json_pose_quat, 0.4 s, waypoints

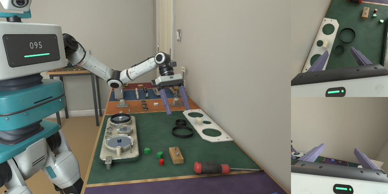R 427 -273 496, 91 41 -7, 42 -90 11, 128. L 558 353 64, 39 -33 -86, -64 -77 0, 96. Base. Camera 737 -504 395, -35 89 -29, 93 36 -3
{"right": {"position": [0.427, -0.273, 0.496], "rotation": [0.108, -0.705, -0.195, -0.673], "gripper": 0.128}, "left": {"position": [0.558, 0.353, 0.064], "rotation": [0.092, 0.906, -0.330, 0.249], "gripper": 0.096}, "base": [0.000, 0.000, 0.000]}

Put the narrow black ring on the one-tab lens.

{"right": {"position": [0.428, -0.273, 0.496]}, "left": {"position": [0.575, 0.338, 0.024], "rotation": [0.091, 0.906, -0.329, 0.250], "gripper": 0.062}}
